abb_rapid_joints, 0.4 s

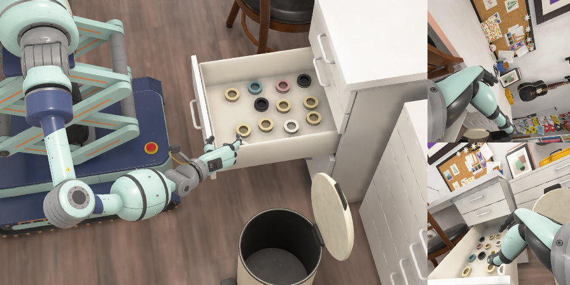R joints -3 80 -33 108 43 16 82, 474 -324 221, 28 82 -50, 96 -21 19, 40, tips 15 9 125, 15 84 125, 6 44 75, -10 41 66. L joints 42 13 -9 128 41 -73 111, 547 67 613, 28 -95 16, -94 -23 24, 96, tips 15 12 123, 21 -106 124, 4 -106 125, -13 -107 122. Torso joints 115. Camera 302 -1241 1812, 7 49 -87, 99 -17 -1
T_ROB_R: MoveAbsJ [-3.4,80.2,-32.8,107.9,43.0,15.5,82.4], vmax, fine, tool0;
T_ROB_R: g_MoveTo 40.2;
T_ROB_R: Set_thumb [15.1,8.8,124.6];
T_ROB_R: Set_index [15.4,84.2,125.4];
T_ROB_R: Set_middle [6.2,43.6,74.7];
T_ROB_R: Set_ring [-10.1,40.5,66.5];
T_ROB_L: MoveAbsJ [42.1,13.1,-8.7,128.0,41.0,-72.6,111.2], vmax, fine, tool0;
T_ROB_L: g_MoveTo 96.0;
T_ROB_L: Set_thumb [15.0,11.9,123.1];
T_ROB_L: Set_index [21.1,-105.6,124.2];
T_ROB_L: Set_middle [4.0,-106.2,125.3];
T_ROB_L: Set_ring [-12.6,-106.9,121.5];
Set_torso [114.6];

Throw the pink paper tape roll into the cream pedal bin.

T_ROB_R: MoveAbsJ [22.0,68.9,-53.1,98.5,23.0,14.2,96.4], vmax, fine, tool0;
T_ROB_R: Set_thumb [14.8,9.0,124.6];
T_ROB_R: Set_index [15.4,83.8,125.4];
T_ROB_R: Set_middle [6.5,43.7,74.6];
T_ROB_R: Set_ring [-10.1,40.2,65.9];
T_ROB_L: MoveAbsJ [42.0,13.1,-8.7,128.0,41.0,-72.5,111.2], vmax, fine, tool0;
